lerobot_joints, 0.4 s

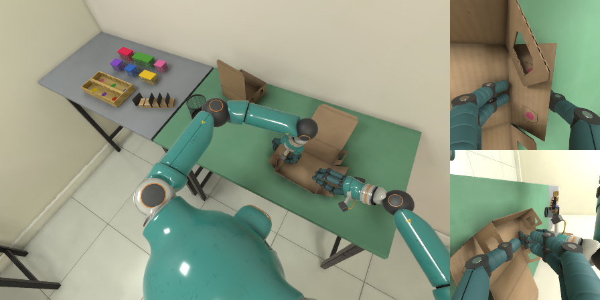R joints 60 69 -56 107 -44 45 113, 433 -80 1006, 0 89 -45, 0 45 89, 14, tips 0 -16 145, 12 16 147, -12 16 147. L joints 98 34 -88 81 -90 93 156, 494 97 927, 1 30 -95, 1 95 30, 52, tips 0 36 146, 12 -33 147, -12 -33 147. Torso joints 482. Base. Camera 9 -126 1811, 35 41 -84, 62 -77 -13
{"right_j1.pos": 60.2, "right_j2.pos": 68.9, "right_j3.pos": -55.7, "right_j4.pos": 106.7, "right_j5.pos": -43.9, "right_j6.pos": 45.0, "right_j7.pos": 113.2, "right_grip.pos": 11, "right_thumb_x.pos": 0.0, "right_thumb_y.pos": -15.6, "right_thumb_z.pos": 145.3, "right_index_x.pos": 11.5, "right_index_y.pos": 15.8, "right_index_z.pos": 146.6, "right_middle_x.pos": -11.5, "right_middle_y.pos": 15.8, "right_middle_z.pos": 146.6, "left_j1.pos": 98.5, "left_j2.pos": 33.6, "left_j3.pos": -87.5, "left_j4.pos": 80.9, "left_j5.pos": -90.4, "left_j6.pos": 92.8, "left_j7.pos": 156.3, "left_grip.pos": 41, "left_thumb_x.pos": 0.0, "left_thumb_y.pos": 36.0, "left_thumb_z.pos": 145.8, "left_index_x.pos": 11.5, "left_index_y.pos": -33.3, "left_index_z.pos": 146.5, "left_middle_x.pos": -11.5, "left_middle_y.pos": -32.9, "left_middle_z.pos": 146.7, "t1.pos": 481.7, "forward.pos": 0.0, "left.pos": 0.0, "turn_left.pos": 0.0}

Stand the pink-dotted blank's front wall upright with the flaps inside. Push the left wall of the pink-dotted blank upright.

{"right_j1.pos": 61.2, "right_j2.pos": 64.0, "right_j3.pos": -56.5, "right_j4.pos": 98.4, "right_j5.pos": -44.1, "right_j6.pos": 47.6, "right_j7.pos": 110.2, "right_grip.pos": 14, "right_thumb_x.pos": 0.0, "right_thumb_y.pos": -19.0, "right_thumb_z.pos": 145.9, "right_index_x.pos": 11.5, "right_index_y.pos": 16.1, "right_index_z.pos": 147.0, "right_middle_x.pos": -11.5, "right_middle_y.pos": 16.1, "right_middle_z.pos": 147.0, "left_j1.pos": 98.1, "left_j2.pos": 33.2, "left_j3.pos": -88.1, "left_j4.pos": 80.6, "left_j5.pos": -90.7, "left_j6.pos": 92.8, "left_j7.pos": 156.3, "left_grip.pos": 46, "left_thumb_x.pos": 0.0, "left_thumb_y.pos": 35.0, "left_thumb_z.pos": 144.8, "left_index_x.pos": 11.5, "left_index_y.pos": -43.9, "left_index_z.pos": 147.6, "left_middle_x.pos": -11.5, "left_middle_y.pos": -36.5, "left_middle_z.pos": 147.0, "t1.pos": 480.9, "forward.pos": 0.0, "left.pos": 0.0, "turn_left.pos": 0.0}
